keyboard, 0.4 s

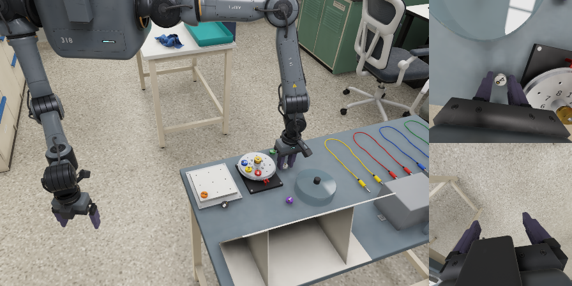R -411 860 597, 0 100 0, -100 0 6, 94. L 281 875 876, 0 100 0, -95 0 -32, 34. Base. Camera 1717, 1 66 75, 100 -1 0

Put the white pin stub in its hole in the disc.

L> x31
